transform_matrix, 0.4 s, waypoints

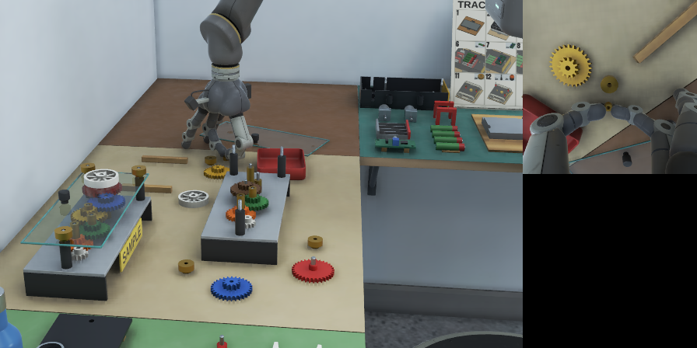R 671 -106 10, 1 -1 -100, 72 -69 1, 7, tips 0 -18 158, 30 110 168, 0 12 160, -30 110 168. Base. Camera 400 1452 603, 11 -92 -37, -99 -13 1
matrix: 0.695 0.719 0.009 0.671 0.719 -0.695 -0.006 -0.106 0.002 0.011 -1.000 0.010; gripper: 0.007; thumb: 0.000 -0.018 0.158; index: 0.030 0.110 0.168; middle: 0.000 0.012 0.160; ring: -0.030 0.110 0.168
base: 0.000 0.000 0.000

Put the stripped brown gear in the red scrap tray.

matrix: 0.599 0.800 0.004 0.665 0.800 -0.599 -0.002 -0.083 0.001 0.004 -1.000 0.057; gripper: 0.028; thumb: 0.000 -0.027 0.158; index: 0.030 0.120 0.161; middle: 0.000 0.024 0.160; ring: -0.030 0.120 0.161
